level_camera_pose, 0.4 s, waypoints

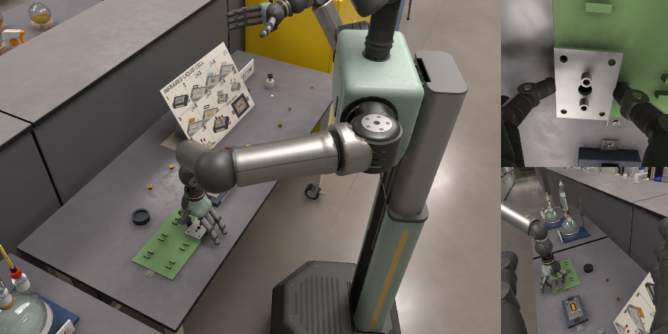R -9 651 1375, -72 7 -69, -69 5 72, 126, tips 0 -75 145, 23 74 147, 0 74 147, -23 74 147. L -161 1121 943, 0 100 0, -89 0 46, 51, tips 0 36 145, 23 -81 144, 0 -33 146, -23 -81 144. Base. Camera 1146, 0 67 74, 100 0 0
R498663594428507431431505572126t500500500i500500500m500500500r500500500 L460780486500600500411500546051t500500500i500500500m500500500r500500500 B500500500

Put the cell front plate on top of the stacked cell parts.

L460777486500600500411500546036t500489497i500503501m500517496r500503501
